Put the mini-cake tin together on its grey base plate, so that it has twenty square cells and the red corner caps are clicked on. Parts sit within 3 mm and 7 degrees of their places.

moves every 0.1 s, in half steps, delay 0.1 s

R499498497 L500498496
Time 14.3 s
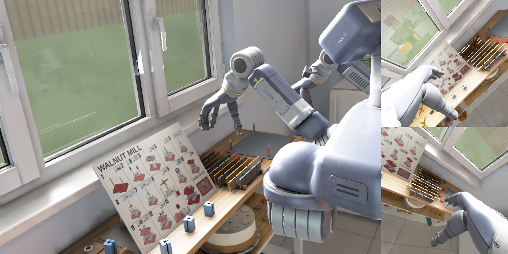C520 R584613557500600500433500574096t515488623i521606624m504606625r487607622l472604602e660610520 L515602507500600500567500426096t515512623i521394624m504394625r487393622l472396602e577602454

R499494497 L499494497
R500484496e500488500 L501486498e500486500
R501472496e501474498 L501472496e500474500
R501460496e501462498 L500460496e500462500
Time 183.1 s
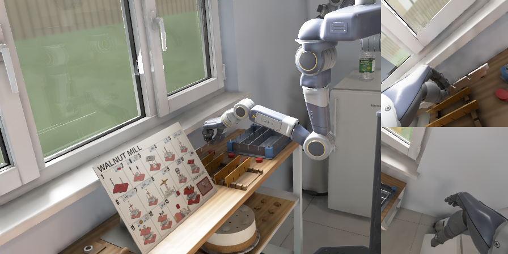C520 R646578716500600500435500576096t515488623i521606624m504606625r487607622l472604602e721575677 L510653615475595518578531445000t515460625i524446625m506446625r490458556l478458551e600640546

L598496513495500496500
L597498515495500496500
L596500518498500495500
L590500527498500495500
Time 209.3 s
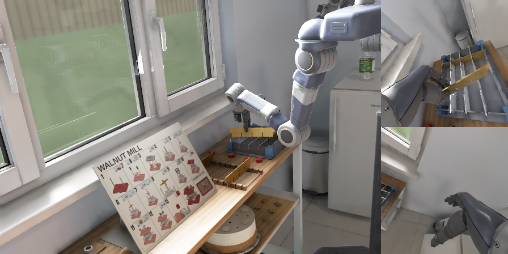C520 R646578716500600500435500576096t515488623i521606624m504606625r487607622l472604602e721575677 L551657654505600503474504404000t515461624i524448626m507447625r490457556l478458551e583636570

L550498554501534498500
L549504551503534499500
L544510547503530499500t502490497
L531506536501522498500
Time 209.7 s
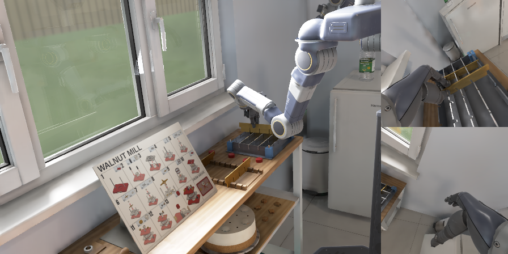C520 R646578716500600500435500576096t515488623i521606624m504606625r487607622l472604602e721575677 L562659666507600502449505414000t515461624i524448626m507447625r490457556l478458551e579631580

L520500521501514498500
L510498508
L503498499502502501500
hold
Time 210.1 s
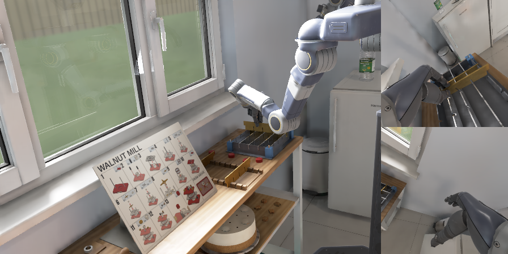C520 R646578716500600500435500576096t515488623i521606624m504606625r487607622l472604602e721575677 L566659671507600501442505419000t515461624i524448626m507447625r490457556l478458551e578628585

hold
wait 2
L499500497501498498500
L499502497503496499500
L501506498
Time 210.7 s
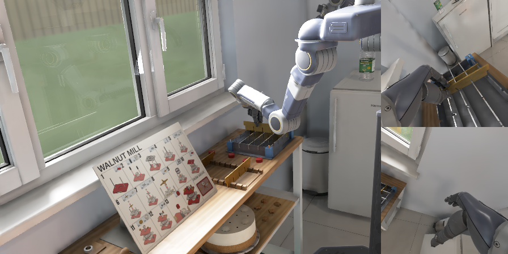C520 R646578716500600500435500576096t515488623i521606624m504606625r487607622l472604602e721575677 L566659671507600502442506419000t515461624i524448626m507447625r490457556l478458551e578628585

L501506498502496501500
L501506498
L501508498
L499512497
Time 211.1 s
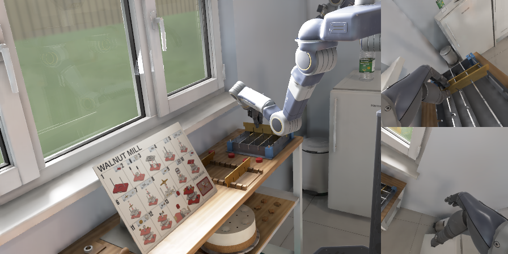C520 R646578716500600500435500576096t515488623i521606624m504606625r487607622l472604602e721575677 L566661671507600503444507417000t515461624i524448626m507447625r490457556l478458551e579629583

L499516497
L499518497
L501520496
L501520496
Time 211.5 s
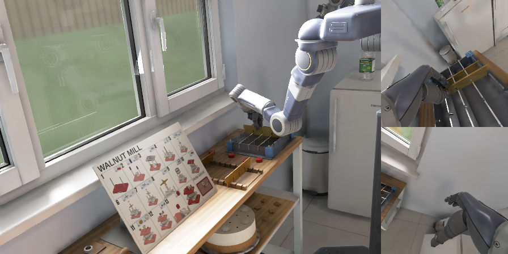C520 R646578716500600500435500576096t515488623i521606624m504606625r487607622l472604602e721575677 L566665671507600503444507417000t515461624i524448626m507447625r490457556l478458551e579630583

L501518498
L499512497
L499508497
hold
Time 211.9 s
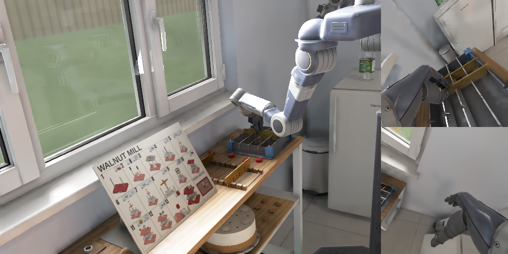C520 R646578716500600500435500576096t515488623i521606624m504606625r487607622l472604602e721575677 L566669671507600503444507417000t515461624i524448626m507447625r490457556l478458551e579630582

hold
hold
hold
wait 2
L500498496
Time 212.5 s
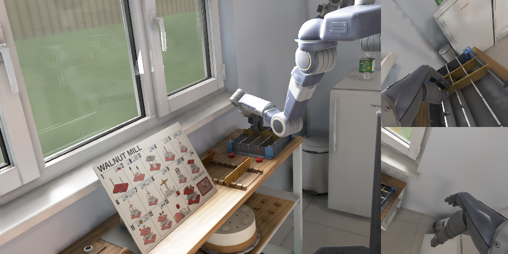C520 R646578716500600500435500576096t515488623i521606624m504606625r487607622l472604602e721575677 L566669671507600503444507417000t515461624i524448626m507447625r490457556l478458551e579630582

hold
hold
hold
L501504498
L501510498
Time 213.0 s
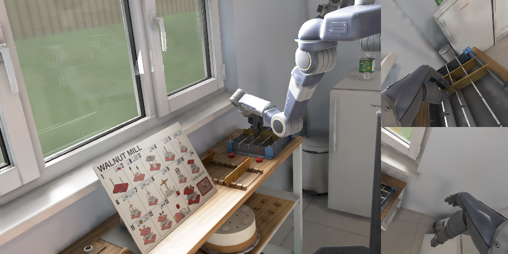C520 R646578716500600500435500576096t515488623i521606624m504606625r487607622l472604602e721575677 L566669671507600503444507417000t515461624i524448626m507447625r490457556l478458551e579630582

L499514497
L499512497
L499506497
hold
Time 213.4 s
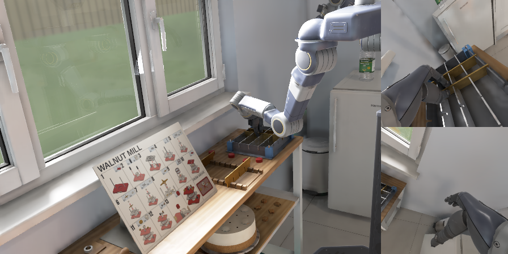C520 R646578716500600500435500576096t515488623i521606624m504606625r487607622l472604602e721575677 L566672671507600503444507417000t515461624i524448626m507447625r490457556l478458551e580630582

hold
Lt502492498i499504499m499503499
Lt501497499i500501499m500501499
Lt500501500i500499500m500499500
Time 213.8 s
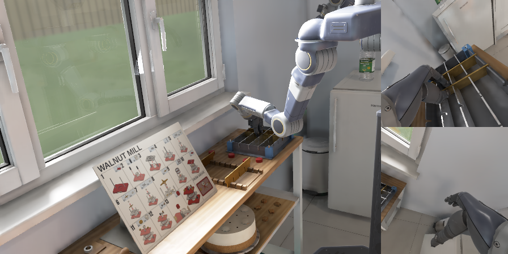C520 R646578716500600500435500576096t515488623i521606624m504606625r487607622l472604602e721575677 L566672671507600503444507417000t516461625i524447626m506447626r490457556l478458551e580630582

Lt500502500i500498500m500498500
Lt500503500i500497500m500497500
Lt500503500i500497500m500496500
Li500496500r500501501l500500501
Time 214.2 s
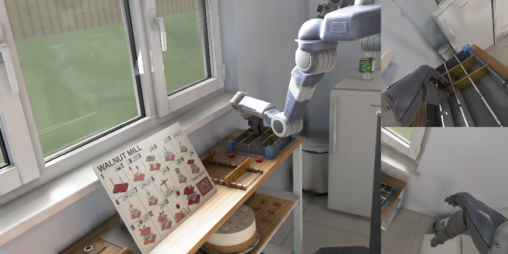C520 R646578716500600500435500576096t515488623i521606624m504606625r487607622l472604602e721575677 L566672671507600503444507417004t515464625i525445626m506444626r490457556l478458551e580630582

Lt500500499i499497500r500502504l500501504
Lt500499500l500501503
Lr500502506l501502505
Lr500500504l500500503
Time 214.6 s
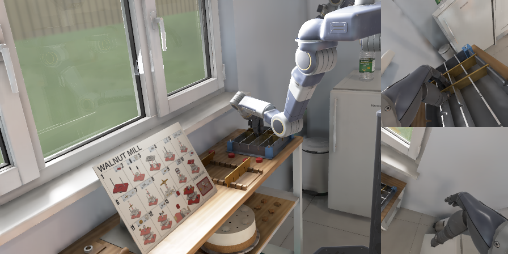C520 R646578716500600500435500576096t515488623i521606624m504606625r487607622l472604602e721575677 L566672671507600503444507417008t515465624i524442626m506442626r490459559l478459554e580630582

Lr500500504l500500503
Lr500500503l500500502
L501498496
L501488496r500500502
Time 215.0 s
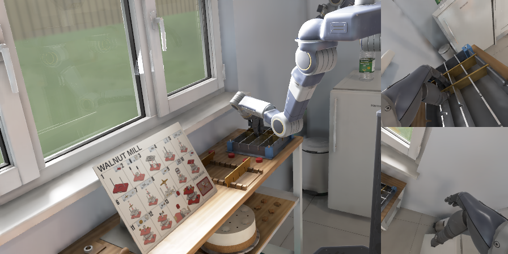C520 R646578716500600500435500576096t515488623i521606624m504606625r487607622l472604602e721575677 L566672671507600503444507417008t515464625i524442626m506442626r490459564l478460558e580630582

L501476498r500500502l501500501
L499460497
L497452492502498501500
L491464475502490501500l500501501
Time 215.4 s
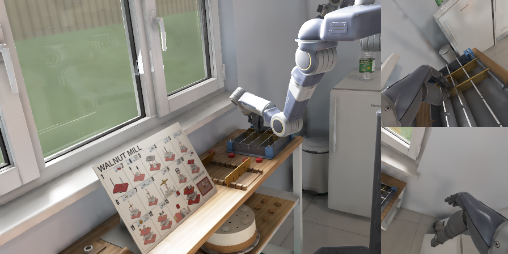C520 R646578716500600500435500576096t515488623i521606624m504606625r487607622l472604602e721575677 L566666670507600504444507417008t515464625i524442626m506442626r490459566l479460559e579630582

L485482456500480500500
L477494439498472499500
L471498426498466499500
L469500419500464500500
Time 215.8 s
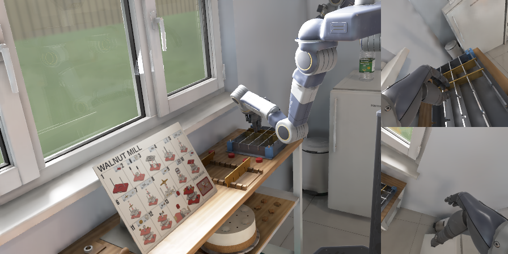C520 R646578716500600500435500576096t515488623i521606624m504606625r487607622l472604602e721575677 L562662660506600505459507409008t515464625i524442626m506442626r490459566l479461560e582634575

L468500419500462500500
L467500420497462501500
L469500421497464501500
L469500421499464502500
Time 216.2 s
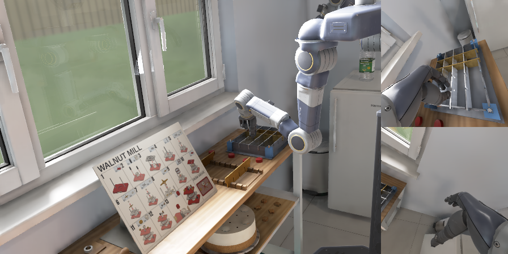C520 R646578716500600500435500576096t515488623i521606624m504606625r487607622l472604602e721575677 L554662643504600506487506401008t515464625i524442626m506442626r490459566l478461560e590639560

L469500419499464502500
L468500419498462499500
L469500421498462499500
L469500421499464502500
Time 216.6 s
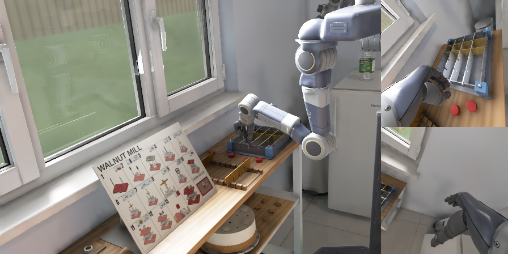C520 R646578716500600500435500576096t515488623i521606624m504606625r487607622l472604602e721575677 L547662625502600506516506402008t515464625i524442626m506442626r490459566l478461560e599640548

L469500421499464502500
L469500419497464501500
L468500419497462501500
L469500421500462500500
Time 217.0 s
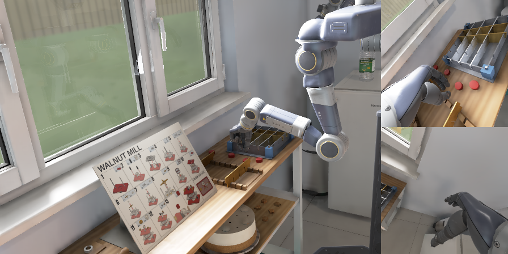C520 R646578716500600500435500576096t515488623i521606624m504606625r487607622l472604602e721575677 L540662607499600505543505410008t515464625i524442626m506442626r490459566l478461560e607638539

L469500421499464502500
L469500421497464501500
L469500421497464501500
L470502424499464502500
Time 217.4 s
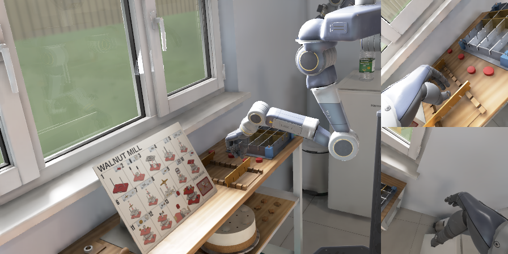C520 R646578716500600500435500576096t515488623i521606624m504606625r487607622l472604602e721575677 L533662590497600504567505426008t515464625i524442626m506442626r490459566l478461560e615636534

L475504432500468500500
L482514452500478500500
L489522472499488502500
L494516487
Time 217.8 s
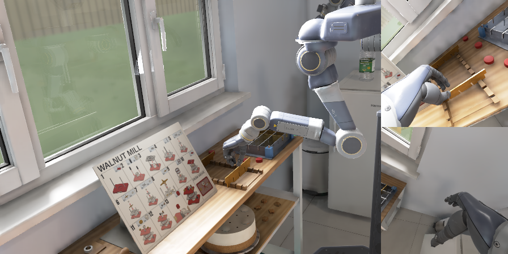C520 R646578716500600500435500576096t515488623i521606624m504606625r487607622l472604602e721575677 L528665578496600504581505441008t515464625i524442626m506442626r490459566l478461560e620634534

hold
hold
L501500498
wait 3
L501502498
hold
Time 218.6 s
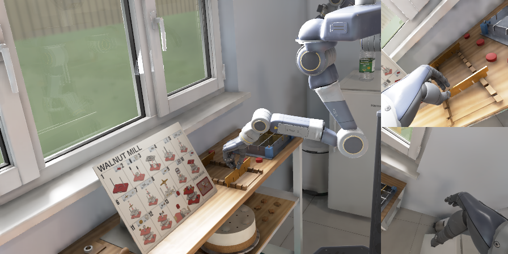C520 R646578716500600500435500576096t515488623i521606624m504606625r487607622l472604602e721575677 L528666577495600503581506442008t515464625i524442626m506442626r490459566l478461560e621634533

hold
hold
L496506500498500495500
L493514502495500491500
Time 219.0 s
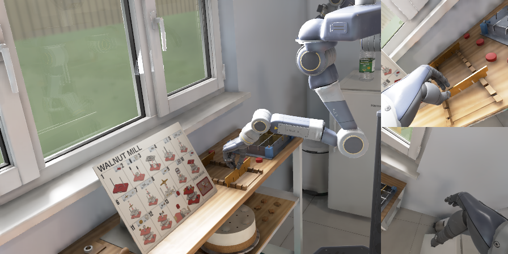C520 R646578716500600500435500576096t515488623i521606624m504606625r487607622l472604602e721575677 L528667577496600503581505442008t515464625i524442626m506442626r490459566l478461560e621634533

L495520502496500494500
L500524500497500497500
L501518498
L501512498
